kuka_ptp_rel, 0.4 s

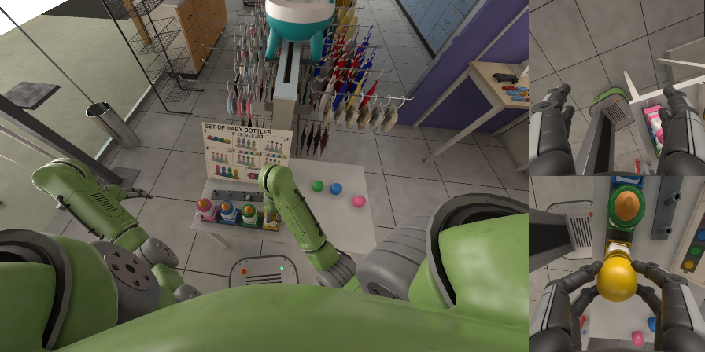R joints -30 -36 57 97 108 162 142, 324 -54 178, 0 0 -100, 100 -6 0, 38, tips 19 -26 146, 18 27 146, -18 28 146, -18 -27 146. L joints 45 -24 80 57 120 148 -139, 354 472 216, 0 0 -100, 83 -56 0, 126, tips 18 74 147, 18 -74 147, -18 -74 147, -18 74 147. Torso joints 755. Base. Camera 98 -4 845, 50 -4 -87, -8 -100 0

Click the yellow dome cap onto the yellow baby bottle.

R: PTP_REL {A1 -0.05, A2 1.36, A3 -4.29, A4 0.32, A5 7.24, A6 -8.10, A7 7.30}
R: GRIP(22.4)
R: SET_index({index_x 1.0, index_y -0.3, index_z -0.3})
R: SET_middle({middle_x 1.0, middle_y 0.3, middle_z -0.5})
R: SET_ring({ring_x 1.0, ring_y 0.7, ring_z -1.1})
L: PTP_REL {A1 0.01, A2 -0.10, A3 0.51, A4 -0.25, A5 -0.28, A6 0.34, A7 -0.28}
SET_torso({t1 -2.0})
